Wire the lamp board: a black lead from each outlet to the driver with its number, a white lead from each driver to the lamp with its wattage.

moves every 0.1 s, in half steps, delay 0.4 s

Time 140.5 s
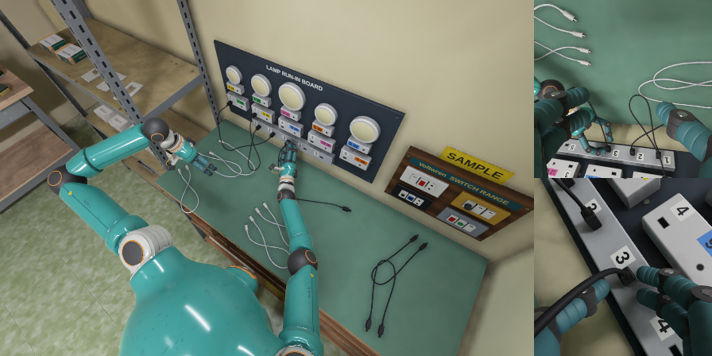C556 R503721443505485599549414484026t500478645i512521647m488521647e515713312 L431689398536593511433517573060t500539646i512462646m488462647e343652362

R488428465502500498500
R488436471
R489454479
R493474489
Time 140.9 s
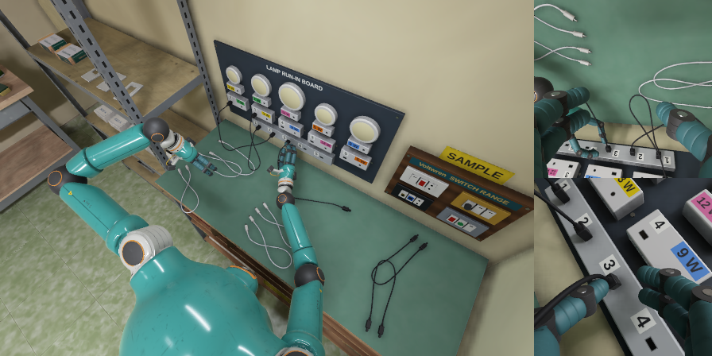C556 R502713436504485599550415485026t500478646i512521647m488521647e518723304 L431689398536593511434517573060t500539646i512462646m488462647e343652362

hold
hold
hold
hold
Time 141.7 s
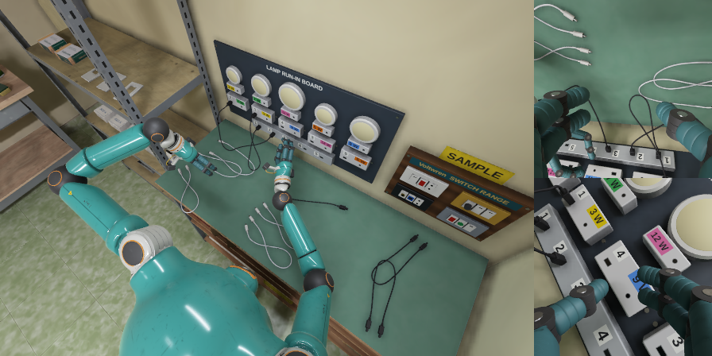C556 R499700430504484599549414484026t500478646i512521647m488521647e524722303 L431689398536593511433517573060t500539646i512462646m488462647e343652362

B499521500
L496502504 B498527500
B497530500
B498531500
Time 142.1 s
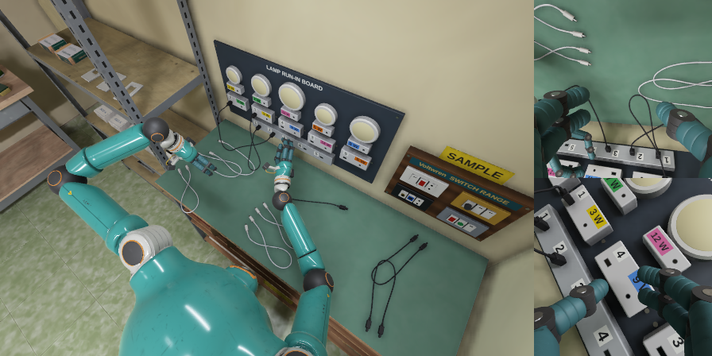C556 R498700430504484599549414484026t500478646i512521647m488521647e522722304 L430689399535593511433517573060t500539646i512462646m488462647e341652363

B498529500
B498524500
B499519499
B499512499
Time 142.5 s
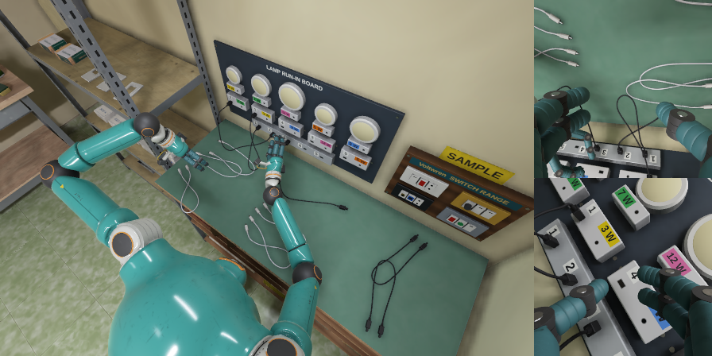C556 R487700437504484599549414484026t500478646i512521647m488521647e511722311 L419689406536593511433517573060t500539646i512462646m488462647e330652370

hold
hold
hold
hold
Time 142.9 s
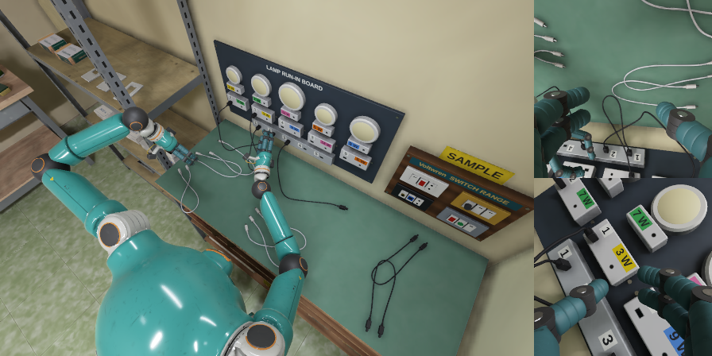C556 R479700443504484599549414484026t500478646i512521647m488521647e503722316 L411689411536593511434517573060t500539646i512462646m488462647e323652375

hold
hold
R500500500
hold
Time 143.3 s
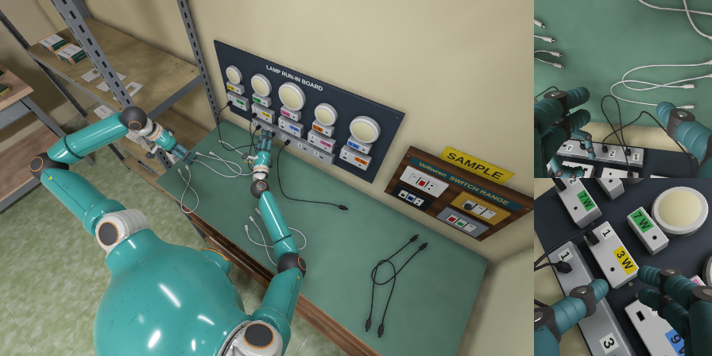C556 R479700442504484599549414484026t500478646i512521647m488521647e504722316 L411689411536593511434517573060t500539646i512462646m488462647e323652375

hold
R500500498
R497496482502498496500
R499494462505494492500
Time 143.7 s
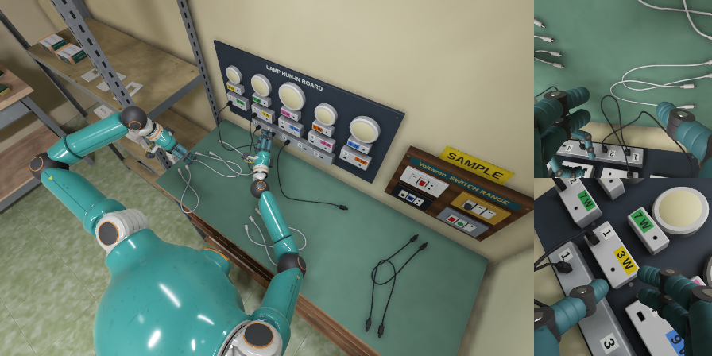C556 R479700443504484599549414484026t500478646i512521647m488521647e503722316 L411689411536593511434517573060t500539646i512462646m488462647e323652375

R517488453509490485500
R537482450514486477500
R562480446514480473500
R578480445512478473500
R588480444510478475500
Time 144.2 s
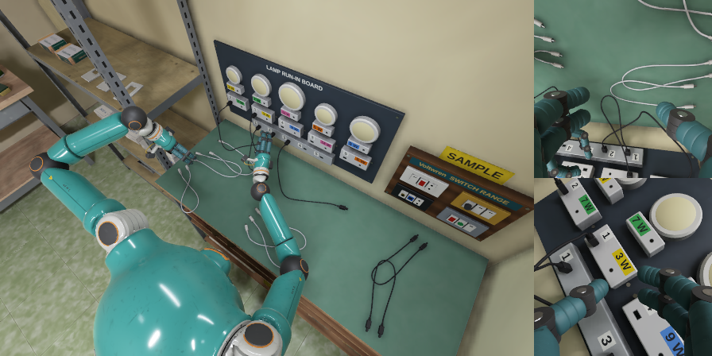C556 R479699437500482598546413484026t500478646i512521647m488521647e510725311 L411689411536593511434517573060t500539646i512462646m488462647e323652375

R592484444506478476500
R594488446504480476500
R594492448501482478500e548486445
R594494446497484482500e550474449
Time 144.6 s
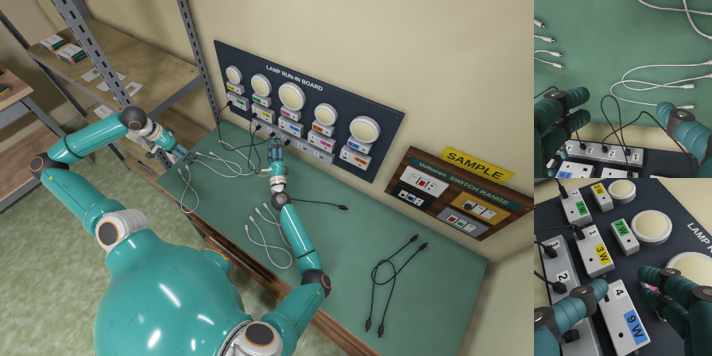C556 R493695425482474595530407480026t500478646i512521647m488521647e529723298 L411689411536593511434517573060t500539646i512462646m488462647e323652375

R594494446495486482500e547468451
R594500446491488481500
R592504444489492483500
R590506444487494485500
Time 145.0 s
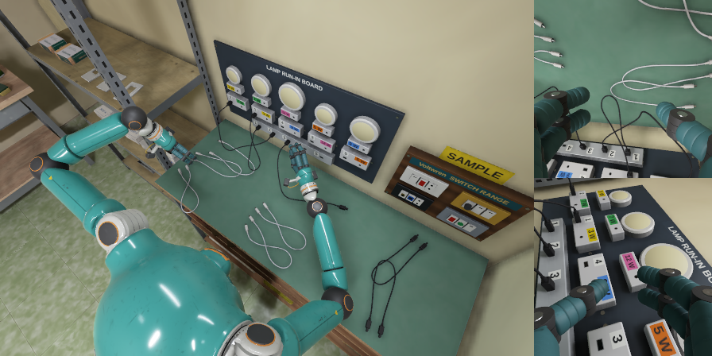C556 R513692413465477591516403482026t500478646i512521647m488521647e541719285 L411689411536593511434517573060t500539646i512462646m488462647e323652375

R590510444485496485500e539454453
R588512442483500483500
R588514442481504483500
R584518442479506483500
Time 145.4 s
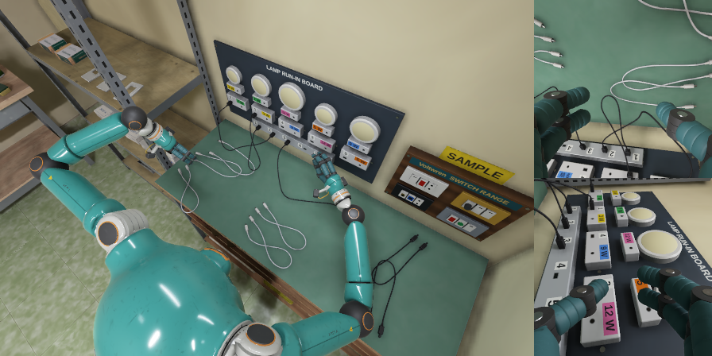C556 R533693401455489589504401490026t500478646i512521647m488521647e550711274 L411689411536593511434517573060t500539646i512462646m488462647e323652375

R584522442477510482500e523450449
R582524439477514482500e520446447
R580526439475516480500e516448447
R574528441475518478500e511450451
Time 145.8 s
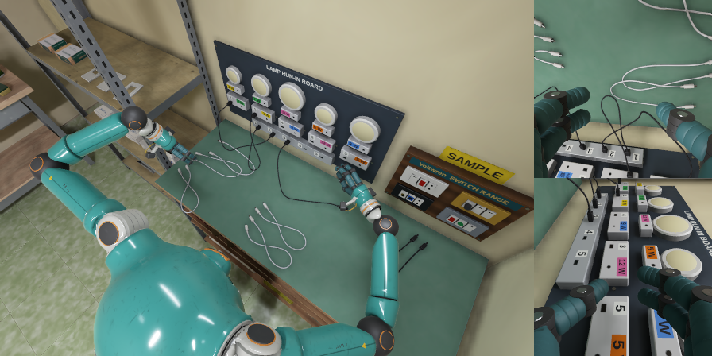C556 R553697388456507590492400504026t500478646i512521647m488521647e557701263 L411689411536593511434517573060t500539646i512462646m488462647e323652375

R570532445475520480500e509454455
R566528448477520478500e505452458
R560534450477522478500e503456462
R557528452479522479500e500454464
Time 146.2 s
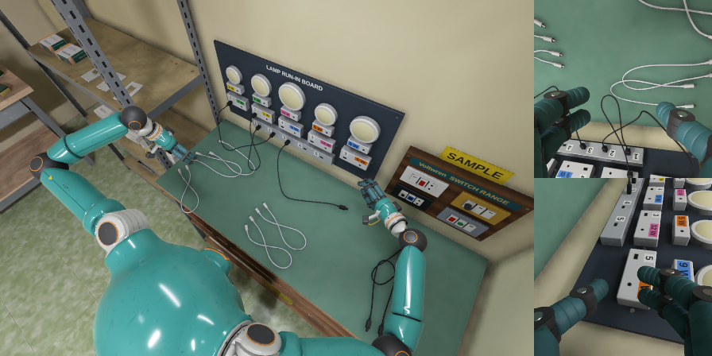C556 R571703375468529590479405523026t500478646i512521647m488521647e560690252 L411689411536593511434517573060t500539646i512462646m488462647e323652375

R553536454479522479500
R549534459479522479500
R545532461480524477500
R543534463482524477500
